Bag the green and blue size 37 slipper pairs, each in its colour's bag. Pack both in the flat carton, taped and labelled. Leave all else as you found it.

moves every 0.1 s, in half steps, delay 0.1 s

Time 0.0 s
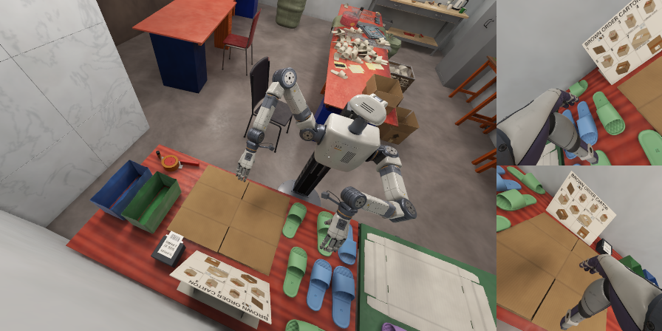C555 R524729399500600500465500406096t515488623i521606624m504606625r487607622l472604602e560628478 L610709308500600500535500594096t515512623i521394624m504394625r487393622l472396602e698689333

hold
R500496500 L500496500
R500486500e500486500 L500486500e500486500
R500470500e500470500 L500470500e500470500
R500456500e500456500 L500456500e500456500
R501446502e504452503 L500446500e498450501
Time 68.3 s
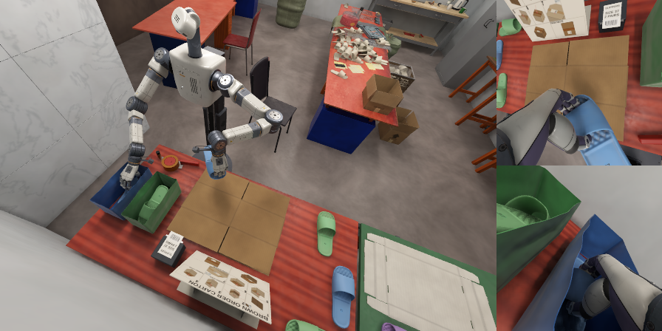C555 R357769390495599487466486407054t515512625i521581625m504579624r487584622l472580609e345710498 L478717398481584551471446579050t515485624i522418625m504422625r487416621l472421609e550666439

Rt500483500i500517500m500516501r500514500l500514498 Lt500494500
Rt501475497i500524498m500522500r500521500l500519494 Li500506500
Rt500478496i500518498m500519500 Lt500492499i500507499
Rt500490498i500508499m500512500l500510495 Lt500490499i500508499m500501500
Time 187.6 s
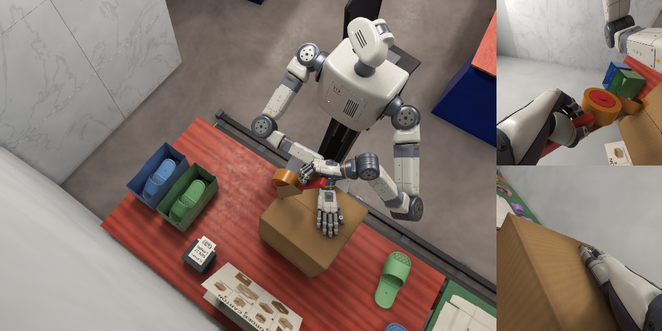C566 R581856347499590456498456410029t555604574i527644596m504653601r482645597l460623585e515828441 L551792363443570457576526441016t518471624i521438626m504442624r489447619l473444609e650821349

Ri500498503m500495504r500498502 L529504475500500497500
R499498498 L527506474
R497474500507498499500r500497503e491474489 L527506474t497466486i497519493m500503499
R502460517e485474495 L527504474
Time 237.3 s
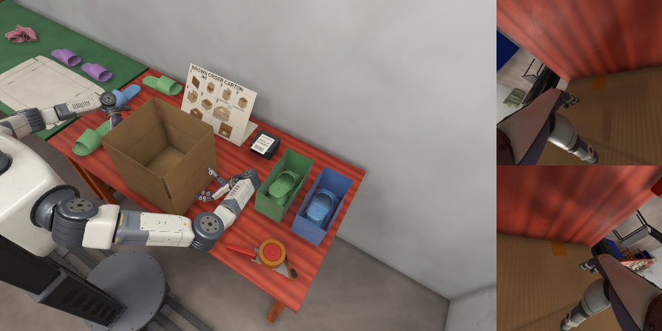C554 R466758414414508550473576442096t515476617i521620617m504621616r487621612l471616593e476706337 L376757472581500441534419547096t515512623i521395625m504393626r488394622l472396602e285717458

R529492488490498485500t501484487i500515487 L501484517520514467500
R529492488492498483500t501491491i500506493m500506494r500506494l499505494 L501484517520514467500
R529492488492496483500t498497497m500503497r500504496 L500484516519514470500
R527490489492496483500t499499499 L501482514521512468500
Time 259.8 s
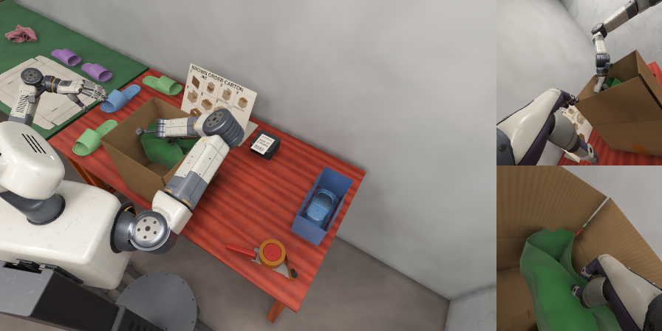C554 R426750459500600500490501599000t519542622i521555627m507548626r487547622l472549609e489662396 L349708476557582499418557501096t515512623i521395625m504393626r488394622l472396602e297707404

R510568513e493552508
R505560506e492542506
R500552503e491536505 Le500502500
R497546500e492532503
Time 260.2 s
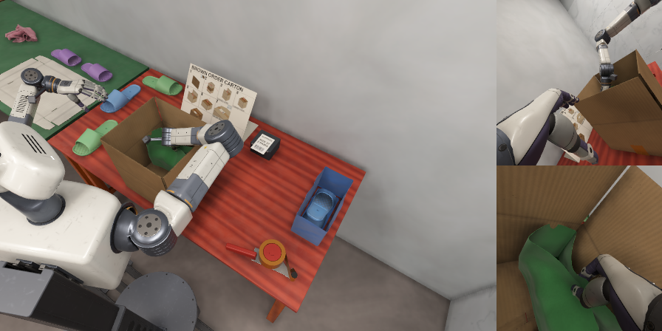C554 R428763461500600500490500599000t519542622i521555627m507548626r487547622l472549609e488671397 L349708476557582499418557501096t515512623i521395625m504393626r488394622l472396602e297707404

R498544497i498478491e494534502
R500530497t499515493i499486494m497499498r499508501l498507501e494518502
Rt496491501i500509500m497516500r499520501l498517502e500510500
Rt496474503i500522499m499531502r500528500l500529500 Le500498500
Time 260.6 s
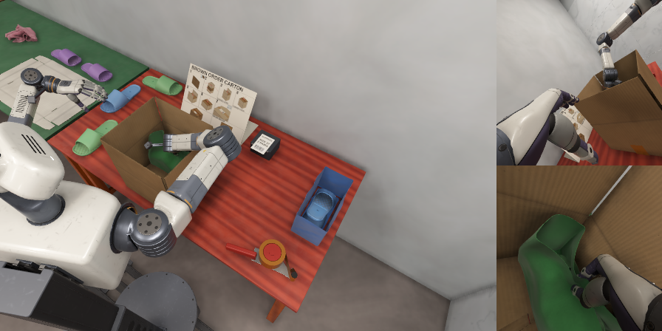C554 R427770461500600500490500599000t519542622i522555627m505549625r487551622l471553610e487675398 L349708476557582499418557502096t515512623i521395625m504393626r488394622l472396602e297707404

Rt496469503i499523499m499527501r501525500l501522500
Rt498473501i499522497m500514499r501514499
Rt499490499i499514497m499506498r501506499l502507499
Rt500499499i500509497m500503499
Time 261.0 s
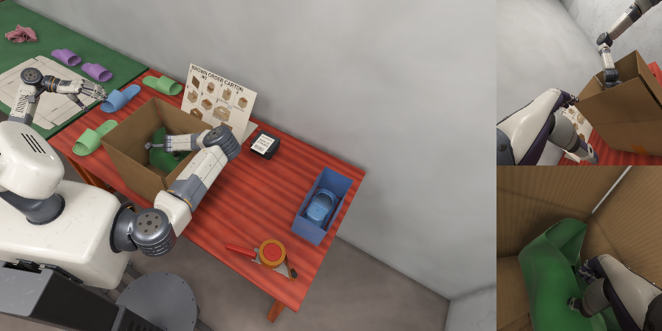C554 R427770461500600500490500600051t515513625i521580625m504577626r487578622l471578610e487675398 L349708476557582499418557501096t515512623i521395625m504393626r488394622l472396602e297707404

Rt500502500i500505499
Ri500501500r500501500
R500494500i500499501
R501470502t500501500i500497501
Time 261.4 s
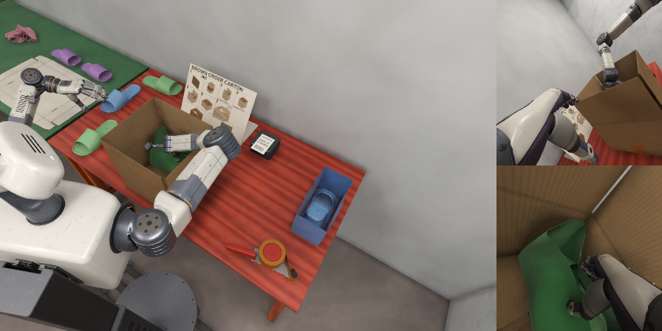C554 R427770461500600500490500600054t515514624i520586623m504580625r488580622l473582610e487675398 L349708476557582499418557501096t515512623i521395625m504393626r488394622l472396602e297707404

R501442502t500505500i501497502m500499500r500496500l500496500
R501422502t500510499i501494501m500498499
R503420498t500512499i500493501m500497500r500497500l500497500e517444489
R513414494t500502500i500499500m500502500r500503500l500504500e522434483
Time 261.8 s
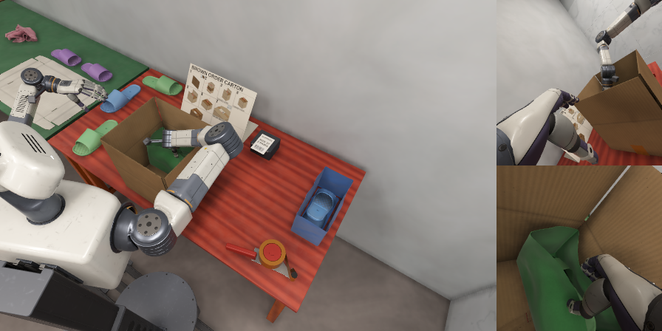C554 R428759461500600500490500600045t515520624i521581625m504578625r488577622l473578610e490667396 L349708476557582499418557501096t515512623i521395625m504393626r488394622l472396602e297707404

R524404491t500487501i500509501m500511501r500512500l499512499e530428474
R534398488t500477501i500515500m500516500r500516500l500514498e536426464
R541396491t500479500i500512500m500513500r500514500e542432457
R542394505r500508500e532436460
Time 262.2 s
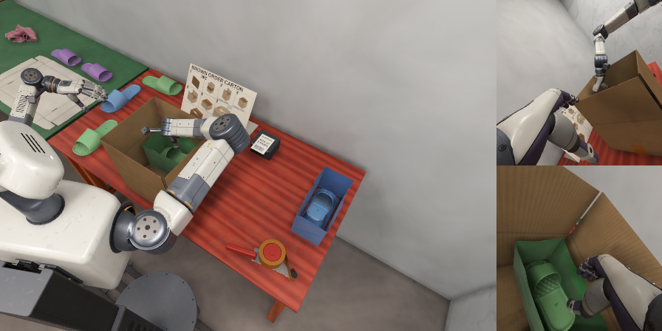C554 R432740459500600500490500600067t515507625i521590626m504590625r488589622l472590608e496653390 L349708476557582499418557501096t515512623i521395625m504393626r488394622l472396602e297707404

R535394521r500504500e520442467
R520394522i500501500m500501500l499502499e507446474
R506392511l499503499e505446473
R489396486e503448472
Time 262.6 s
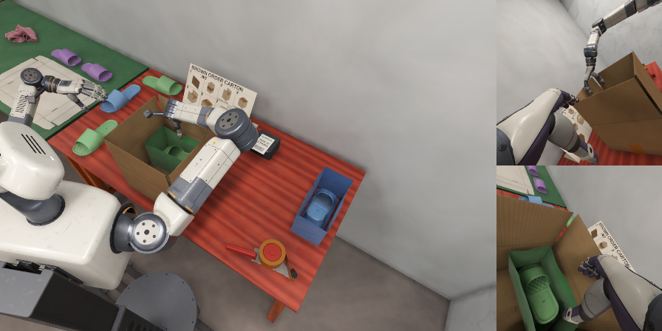C554 R438719462500600500490500600080t515499624i521594625m504594625r488595622l473592608e499642384 L349708476557582499418557501096t515512623i521395625m504393626r488394622l472396602e297707404

R480402475501500502500t500495500i500506500m500506500r500505500l499506498e503452472
R486422511512498509500t500486497i500517496m500517497r500515497l500513493e505478483
R500442564524496517500t500478493i500523490m500525491r500527490l499523485e508506497
R514462598529498523500t501473486i500526484m500529484r500526486l498523482e511528507
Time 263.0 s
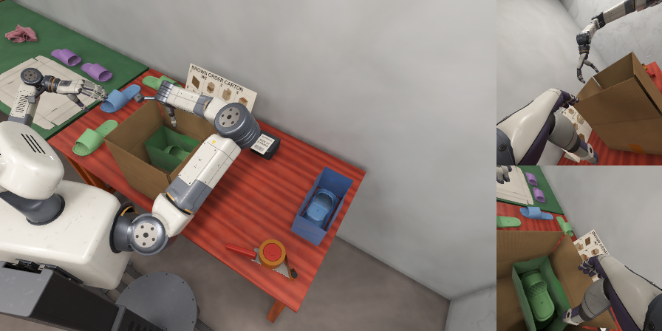C554 R435701462497600505489494599096t515490623i521605624m504605624r488604621l473602604e500637380 L349708475557582499418557502096t515512623i521395625m504393626r488394622l472396602e297707404

R525466605531502526500t499478486e512534509
R535468600530506528500t499486489i500513490m500512491r500508494e513538507
R545470586530510528500t500495494r500506495l499504495e515540506
R563476573527518527500t500498497r500505496l499504496e522540498
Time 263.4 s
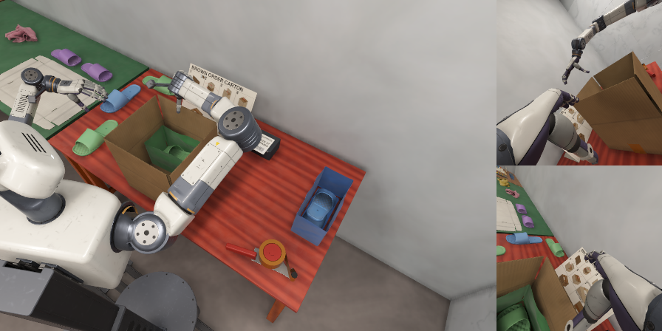C554 R440694483480595525494474596096t515465608i521628608m504629609r487627608l470622587e502644382 L349708476557582499418557501096t515512623i521395625m504393626r488394622l472396602e297707404

R577486556521524524500e527538492
R591498535518532519500e533540484
R598506514514536514500e540540473
R600514495510538510500e544538465
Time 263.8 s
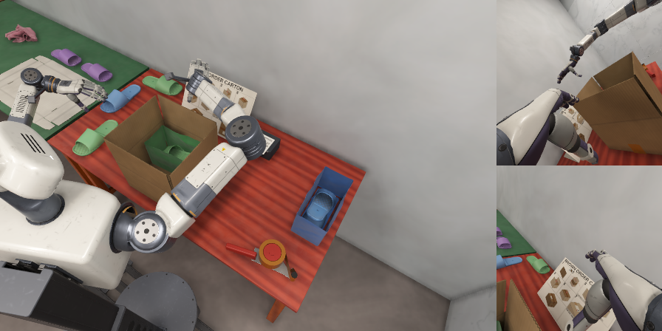C554 R455691493472587542515461591096t515464606i521629607m504630608r487631604l469625583e508651379 L349708476557582499418557501096t515512623i521395625m504393626r488394622l472396602e297707404

R600518482508540507500e541534465
R599524470505540503500e540530461
R597528464503542500500e536528461
R596530460502540499500e531522462
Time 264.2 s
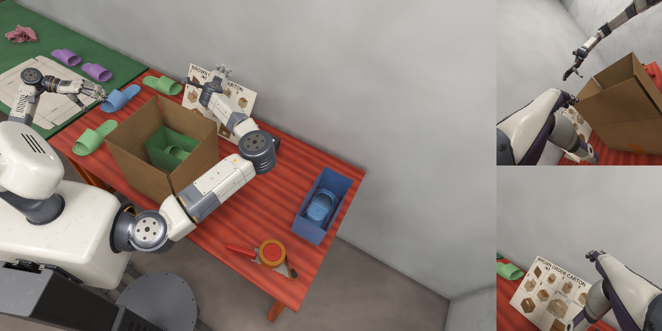C554 R475695489481583552540458581096t515464606i521629607m504630608r487631604l469625583e516657371 L349708476557582499418557502096t515512623i521395625m504393626r488394622l472396602e297707404

R592532455500540500500e529518462
R594536451499540498500e526516465
R590536447499540498500e522516467
R589540445498540497500
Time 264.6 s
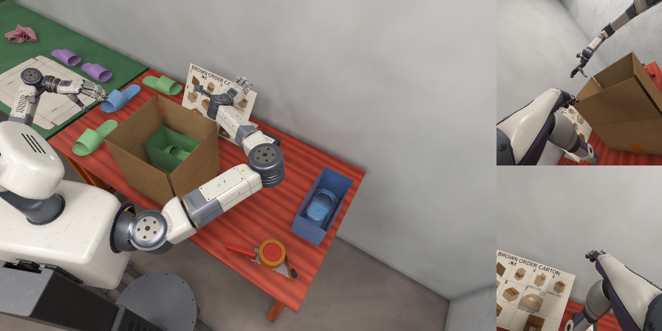C554 R497702479499583556563457565096t515464606i521629607m504630608r487631604l469625583e522661364 L349708476557582499418557501096t515512623i521395625m504393626r488394622l472396602e297707404

R589542442496542498500
R585544440493540498500
R584546439492540499500e515514473
R580548437488538501500e513508474
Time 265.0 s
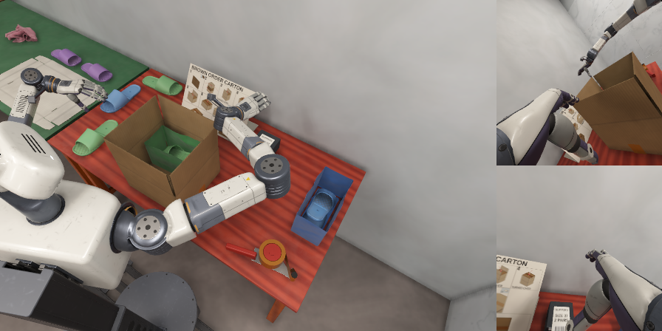C554 R513710469513584552577458549096t515464606i521629607m504630608r487631604l469625583e525665358 L349708476557582499418557501096t515512623i521395625m504393626r488394622l472396602e297707404

R577548436485536504500e511506476
R574546436483536508500e510504477
R574542436481536512500
R574536439483534514500
